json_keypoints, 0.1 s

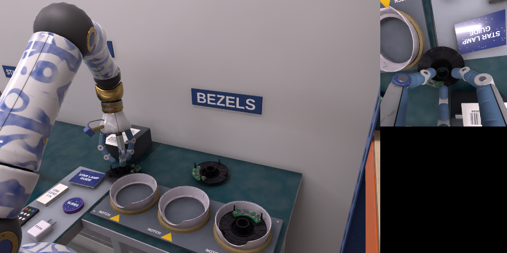R 542 -90 57, -19 -1 -98, 92 36 -18, 34, tips 0 -25 147, 21 12 146, -22 12 147. Base. Camera -236 -281 557, 88 -3 -47, -6 -100 -6
{"arm": {"points": [564.4, -88.1, 174.3, 516.9, -99.3, 61.4, 566.3, -79.9, 51.6], "thumb": [0.0, -25.0, 146.9], "index": [21.4, 12.3, 146.5], "middle": [-22.0, 12.4, 146.9]}, "base": [0.0, 0.0, 0.000]}

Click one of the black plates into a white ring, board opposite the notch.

{"arm": {"points": [564.9, -88.5, 169.9, 514.9, -100.4, 58.1, 564.3, -80.2, 47.2], "thumb": [0.0, -25.1, 146.9], "index": [21.9, 13.0, 147.2], "middle": [-22.1, 12.5, 146.9]}, "base": [0.1, 0.1, 0.000]}
